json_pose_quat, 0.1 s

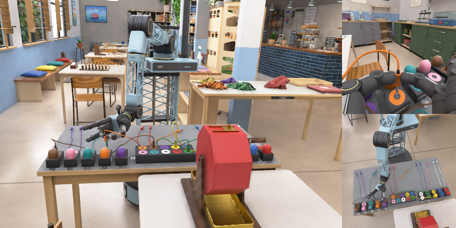R 785 -481 115, 77 -61 -19, -63 -78 -3, 6, tips 0 -17 157, 30 107 171, 0 12 160, -30 95 176. Base. Camera 1984 -549 614, -91 29 -31, 30 95 4
{"arm": {"position": [0.785, -0.481, 0.115], "rotation": [0.203, 0.724, -0.266, 0.604], "gripper": 0.006, "thumb": [0.000, -0.017, 0.157], "index": [0.030, 0.107, 0.171], "middle": [0.000, 0.012, 0.160], "ring": [-0.030, 0.095, 0.176]}, "base": [0.000, 0.000, 0.000]}

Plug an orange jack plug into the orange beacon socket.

{"arm": {"position": [0.787, -0.480, 0.104], "rotation": [0.207, 0.721, -0.262, 0.608], "gripper": 0.000, "thumb": [0.000, -0.014, 0.156], "index": [0.030, 0.108, 0.171], "middle": [0.000, 0.005, 0.157], "ring": [-0.030, 0.094, 0.176]}}
